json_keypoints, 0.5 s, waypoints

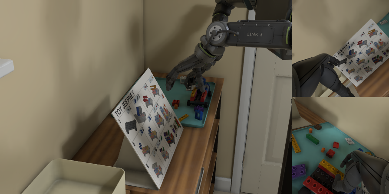R 310 -332 849, -3 20 -98, 92 -38 -11, 12, tips 14 21 90, 15 55 91, 5 37 56, -8 35 49, -18 34 44. L 483 258 1119, 0 0 -100, -91 42 0, 81, tips 13 10 103, 18 -89 104, 3 -90 105, -11 -90 102, -24 -88 86. Base. Camera 721 1302 1570, -10 -91 -41, -99 11 -1
{"right": {"points": [314.3, -356.0, 966.6, 295.7, -326.3, 850.7, 325.1, -338.5, 847.3], "thumb": [14.4, 21.4, 90.3], "index": [14.6, 55.4, 91.0], "middle": [5.4, 36.6, 55.7], "ring": [-8.3, 35.1, 48.8], "little": [-18.2, 33.9, 43.7]}, "left": {"points": [482.6, 258.1, 1238.7, 437.1, 279.5, 1118.8, 528.2, 236.9, 1118.7], "thumb": [12.7, 10.4, 103.3], "index": [17.7, -89.0, 104.2], "middle": [3.3, -89.6, 105.2], "ring": [-10.5, -90.1, 102.1], "little": [-23.6, -87.9, 85.7]}, "base": [0.0, 0.0, 0.000]}

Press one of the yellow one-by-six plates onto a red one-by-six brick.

{"right": {"points": [313.3, -324.3, 973.0, 298.3, -317.1, 853.1, 328.2, -329.5, 852.9], "thumb": [14.1, 21.6, 90.4], "index": [14.4, 56.3, 90.9], "middle": [5.4, 36.4, 62.0], "ring": [-8.3, 34.2, 53.9], "little": [-18.1, 33.4, 47.9]}, "left": {"points": [483.1, 257.8, 1238.6, 437.5, 279.2, 1118.6, 528.6, 236.6, 1118.5]}, "base": [-0.2, -0.3, 0.000]}
